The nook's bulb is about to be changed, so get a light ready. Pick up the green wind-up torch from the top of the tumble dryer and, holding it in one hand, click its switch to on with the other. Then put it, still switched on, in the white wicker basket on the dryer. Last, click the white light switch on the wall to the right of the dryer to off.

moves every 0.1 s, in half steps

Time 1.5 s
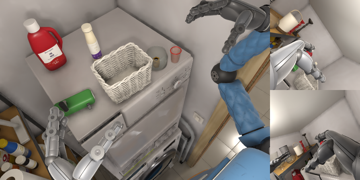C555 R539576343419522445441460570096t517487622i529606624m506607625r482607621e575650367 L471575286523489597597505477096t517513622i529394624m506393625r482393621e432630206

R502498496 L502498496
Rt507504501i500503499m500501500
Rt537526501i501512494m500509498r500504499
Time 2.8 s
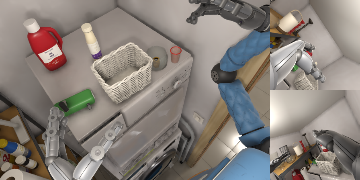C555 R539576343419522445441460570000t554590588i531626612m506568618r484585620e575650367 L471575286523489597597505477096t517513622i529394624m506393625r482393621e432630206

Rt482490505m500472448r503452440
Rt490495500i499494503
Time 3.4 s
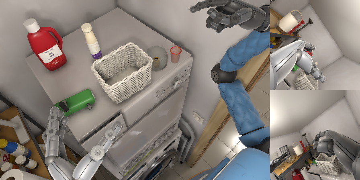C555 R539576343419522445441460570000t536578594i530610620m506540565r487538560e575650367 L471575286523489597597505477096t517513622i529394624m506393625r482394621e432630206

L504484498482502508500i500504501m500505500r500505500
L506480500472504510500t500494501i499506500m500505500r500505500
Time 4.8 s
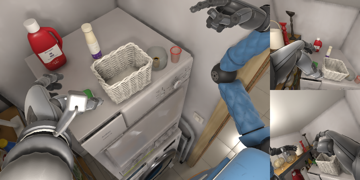C555 R539576343419522445441460570000t535577594i530610620m506540565r487538560e575650367 L462576305526570567587513452084t517504623i528403625m506403625r483403621e448612226

L459544563476516520500
L457552565478518520500
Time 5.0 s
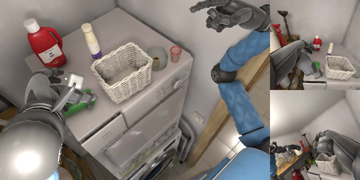C555 R539576343419522445441460570000t535577594i530610620m506540565r487538560e575650367 L457581312525578558583514445084t517504623i528403625m506403625r483403621e448613231

L455556563480518522500
L455558561482520522500
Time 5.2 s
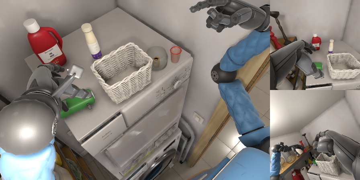C555 R539576343419522445441460570000t535577594i530610620m506540565r487538560e575650367 L452588320522584549577516438084t517504623i528403625m506403625r483403621e448615236

L457562557482520522500
L457564555484520524500
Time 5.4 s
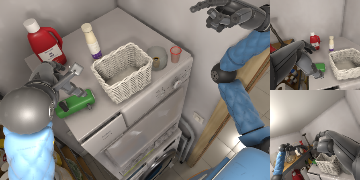C555 R539576343419522445441460570000t535577594i530610620m506540565r487538560e575650367 L448593325519588543572517433084t517504623i528403625m506403625r483403621e447618240

L457566553484522524500
L457568551484522524500
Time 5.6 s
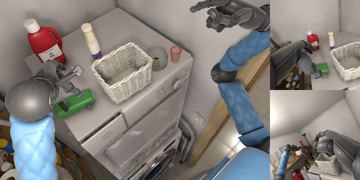C555 R539576343419522445441460570000t535577594i530610620m506540565r487538560e575650367 L441603332513593534562519424084t517504623i528403625m506403625r483403621e447621244

L459570549486520524500
L463574545488518522500
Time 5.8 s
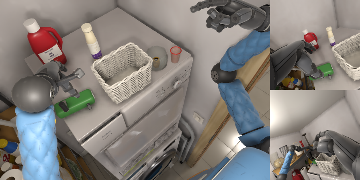C555 R539576343419522445441460570000t535577594i530610620m506540565r487538560e575650367 L437609337508595529556520420084t517504623i528403625m506403625r483403621e446624248

L469564535490514518500
L480548522494508512500
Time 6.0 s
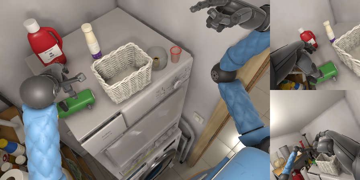C555 R539576344419522445441460570000t535577594i530610620m506540565r487538560e575650367 L432619343501597524548520415084t517504623i528403625m506403625r483403621e445628250

L492526510
L498508500
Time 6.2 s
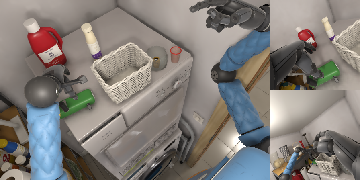C555 R539576343419522445441460570000t535577594i530610620m506540565r487538560e575650367 L431623345499597523546520414084t517504623i528403625m506403625r483403621e444630251

hold
L502496496500500500500
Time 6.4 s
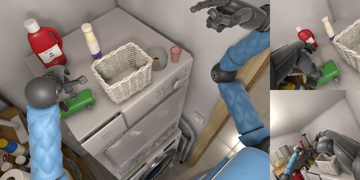C555 R540576343419522445441460570000t535577594i530610620m506540565r487538560e575650367 L431623345499597523546520414084t517504623i528403625m506403625r483403621e444630251

hold
L502498496
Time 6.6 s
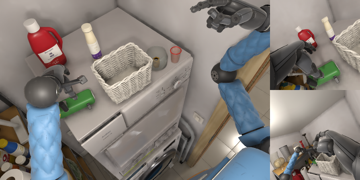C555 R540576343419522445441460570000t535577594i530610620m506540565r487538560e575650367 L431623345499597523546520414084t517504623i528403625m506403625r483403621e444630251

L500508496498500498500
L498522496496502496500
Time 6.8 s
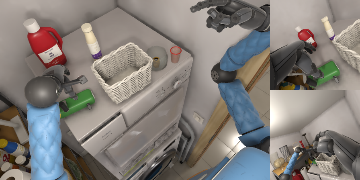C555 R539576343419522445441460570000t535577594i530610620m506540565r487538560e575650367 L431624345500598522546519414084t517504623i528403625m506403625r483403621e444630251

L494540496492502494500
L492554496490502492500
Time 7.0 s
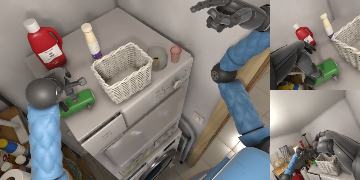C555 R540576343419522445441460570000t535577594i530610620m506540565r487538560e575650367 L430628345502598519546516413084t517504623i528403625m506403625r483403621e442632252

L492558496490502494500
L494550494492502496500
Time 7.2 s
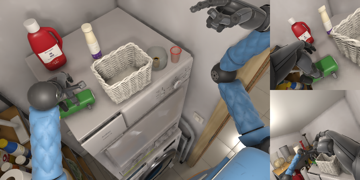C555 R539576343419522445441460570000t535577594i530610620m506540565r487538560e575650367 L429635345505599515546511412084t517504623i528403625m506403625r483403621e440635252

L498540494
L500534494t500499500m500501500
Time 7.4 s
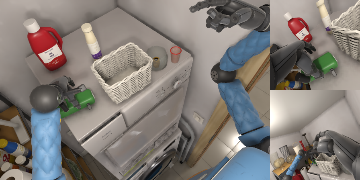C555 R539576343419522445441460570000t535577594i530610620m506540565r487538560e575650367 L428640344506599513545509411084t517504623i528403625m506403625r483403621e438638251

L500530494t500494500i500505500m500505500r500505500
L500526494
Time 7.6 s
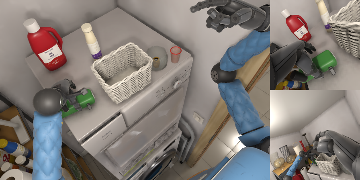C555 R539576343419522445441460570000t535577594i530610620m506540565r487538560e575650367 L428644344506599513545509411081t517502623i528404625m506405625r483404621e436640249

L502518496t500499500m500505500r500505500
Li500504500m500505500r500505500
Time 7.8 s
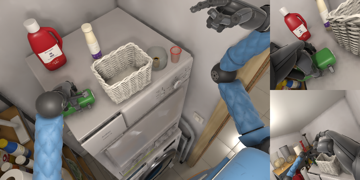C555 R539576343419522445441460570000t535577594i530610620m506540565r487538560e575650367 L428646344506599513545509411075t517499623i528407625m506407625r483407621e435641249

Li500505500m500505500r500505500
Lm500505500r500505500
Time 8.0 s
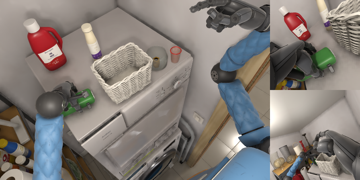C555 R539576343419522445441460570000t535577594i530610620m506540565r487538560e575650367 L428647344506599513545509411074t517501623i527410625m506411625r484411621e435641249

Li500505500m500505500r500505500
Li500505500m500505500r500505500
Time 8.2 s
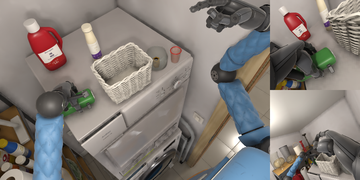C555 R539576343419522445441460570000t535577594i530610620m506540565r487538560e575650367 L428647344506599513545509411071t517501623i527413625m506414625r484414621e435641249

Li500505500m500505500r500505500
Li500505500m500505500r500505500
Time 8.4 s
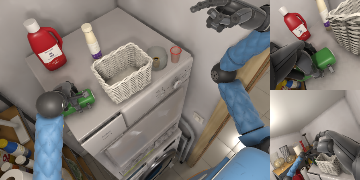C555 R539576343419522445441460570000t535577594i530610620m506540565r487538560e575650367 L428646344506599513545509411069t517501623i527415625m506416625r484416621e435641249

Li500505500m500505500r500505500
Li500505500m500505500r500505500
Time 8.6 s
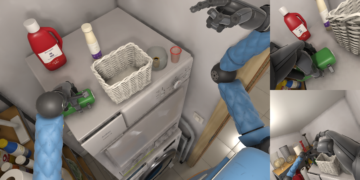C555 R539576343419522445441460570000t535577594i530610620m506540565r487538560e575650367 L428646344506599513545509411065t517501623i527419625m506420625r484420621e435641249

Li500505500m500505500r500505500
Li500505500m500505500r500505500
